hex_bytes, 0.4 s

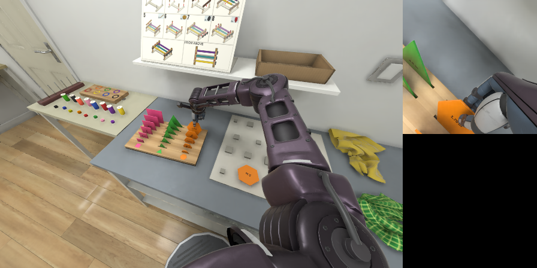R -35 484 524, -14 97 -22, 14 24 96, 0, tips 12 30 104, 20 43 106, 5 41 105, -8 36 48, -18 35 43. Base. Head -28 47. Camera 557, 0 73 68, 100 0 0

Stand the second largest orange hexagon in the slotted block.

81B7378324C47957BEFFF800800800800800800800800800800800800800800800800800800800800
